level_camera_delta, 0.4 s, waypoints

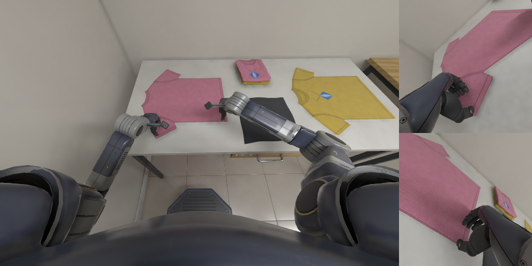R 120 570 441, 0 100 0, -1 0 100, 35, tips 15 22 124, 21 72 125, 4 72 125, -12 73 122, -28 75 109. L -211 570 347, 0 100 0, 1 0 -100, 35, tips 15 -22 124, 21 -72 126, 4 -72 125, -12 -73 122, -28 -75 109. Base. Head 0 60. Camera 1408, 0 87 50, 100 0 0

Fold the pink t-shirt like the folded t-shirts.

R502521509500499501501t500500500i500500499m500500500r500500500l500500500 L501516501500500500499t500500500i500500500m500500500r500500500l500499500 B500500500 E500499
